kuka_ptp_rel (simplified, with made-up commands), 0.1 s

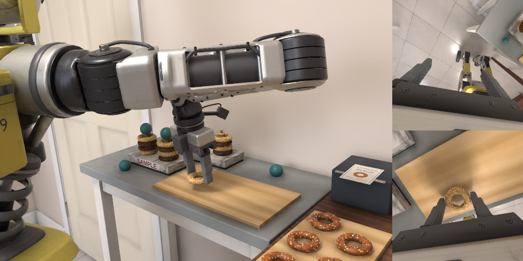R joints 99 70 -115 140 -109 78 -77, 307 -253 888, 12 -7 -99, -51 -86 0, 56. L joints -4 127 31 122 -46 90 -137, 300 269 1140, 0 0 -100, 0 -100 0, 110. Torso joints 400. Base. Camera -439 -580 1233, 88 39 -28, 39 -92 -6

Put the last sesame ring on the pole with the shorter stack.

R: PTP_REL {A1 2.36, A2 -3.56, A3 0.20, A4 -3.77, A5 3.41, A6 -0.21, A7 -1.38}
R: GRIP(52.4)
L: PTP_REL {A1 0.25, A2 0.08, A3 0.15, A4 -0.18, A5 0.27, A6 0.32, A7 -0.03}
SET_torso({t1 -2.1})
